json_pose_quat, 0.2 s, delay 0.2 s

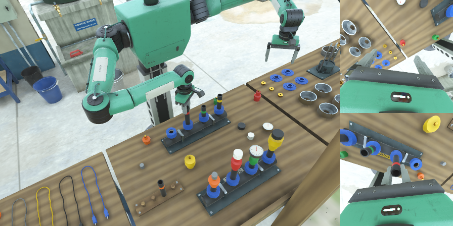R 428 -54 208, 2 0 -100, 52 -85 1, 24. L 491 455 320, 0 0 -100, -73 -69 0, 108. Base. Camera 1093 -414 983, -64 26 -72, 48 87 -11
{"right": {"position": [0.428, -0.054, 0.208], "rotation": [0.002, 0.962, 0.272, 0.009], "gripper": 0.024}, "left": {"position": [0.491, 0.455, 0.320], "rotation": [0.000, 0.918, -0.396, 0.001], "gripper": 0.108}, "base": [0.000, 0.000, 0.000]}

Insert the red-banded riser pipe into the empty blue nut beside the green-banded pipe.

{"right": {"position": [0.429, -0.054, 0.207], "rotation": [0.003, 0.962, 0.272, 0.008], "gripper": 0.061}, "left": {"position": [0.491, 0.455, 0.319]}}
